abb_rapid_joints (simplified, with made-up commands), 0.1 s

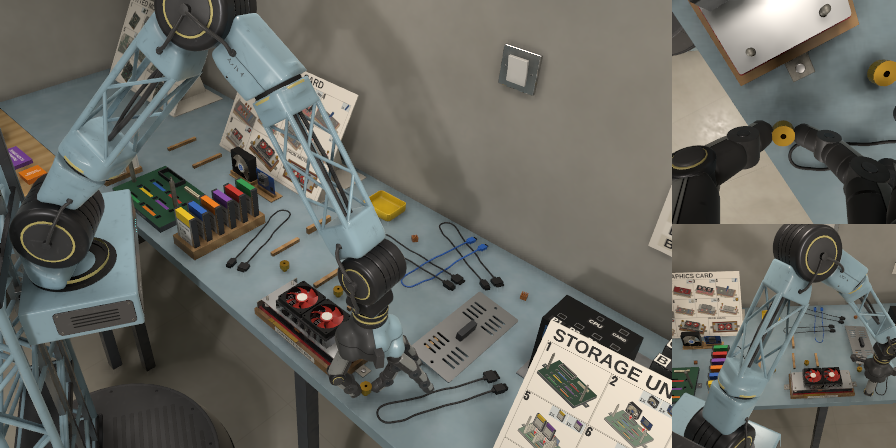R joints 14 34 -26 115 25 36 -54, 545 -333 38, 0 0 -100, 100 -4 0, 17, tips 0 -22 176, 30 106 171, 0 18 178, -30 107 170. Torso joints 436. Base. Camera 275 -1038 983, 23 76 -61, 96 -28 0
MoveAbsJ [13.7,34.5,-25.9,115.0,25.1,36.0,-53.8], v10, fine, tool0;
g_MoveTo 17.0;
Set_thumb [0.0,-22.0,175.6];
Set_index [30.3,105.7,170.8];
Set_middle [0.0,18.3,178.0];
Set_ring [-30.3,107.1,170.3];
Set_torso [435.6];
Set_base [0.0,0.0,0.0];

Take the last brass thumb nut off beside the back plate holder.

MoveAbsJ [14.3,35.2,-25.1,115.2,25.7,34.7,-54.5], v60, fine, tool0;
g_MoveTo 1.9;
Set_thumb [0.0,-20.0,174.6];
Set_index [30.3,108.7,168.8];
Set_middle [0.0,14.3,176.0];
Set_ring [-30.3,108.1,169.3];
